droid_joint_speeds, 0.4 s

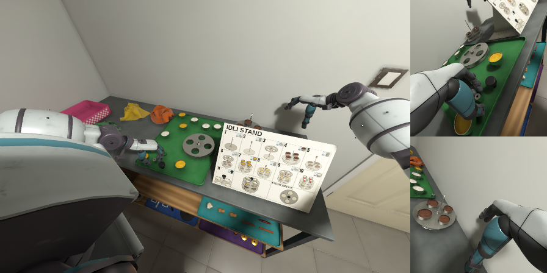R joints 95 11 -68 50 90 -50 -30, 959 103 194, 11 18 -98, 52 83 21, 119, tips 21 -14 152, 30 130 154, 6 130 154. L joints 93 120 -114 127 74 -18 -3, 307 563 28, 1 0 -100, -98 21 -1, 32, tips 22 -32 153, 33 -85 154, 9 -83 154. Torso joints 505. Base. Head 42 43. Camera 159 55 630, 54 49 -69, 67 -74 0

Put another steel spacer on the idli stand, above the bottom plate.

[0.00, 0.00, 0.00, 0.00, 0.00, 0.00, 0.00, 0.00, 0.000, 0.000, 0.000, 0.000, 0.000, 0.000, 0.000, 0.000, 0.000, 0.00, -0.01, 0.01, -0.01, 0.01, 0.00, 0.00, 0.77, 0.000, -0.011, 0.000, 0.000, 0.011, 0.000, 0.000, 0.013, 0.001, 0.000, 0.000, 0.000, 0.000, 0.00, 0.00]
